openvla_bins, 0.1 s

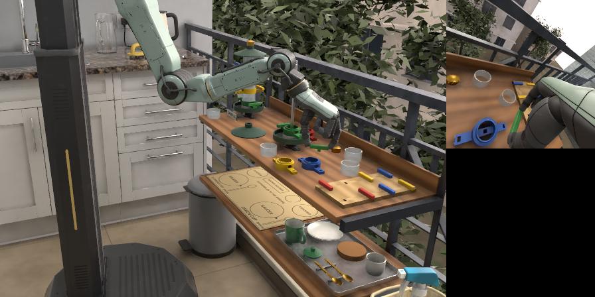R 285 -18 1370, -1 94 35, 95 12 -30, 32, tips 19 22 149, 19 91 150, 8 54 75, -14 51 68. Base. Camera 570, 1 -93 -36

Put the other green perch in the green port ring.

126 121 140 128 114 123 36 128 128 128 128 128 128 128 128 128 128 128 128 128 128 128
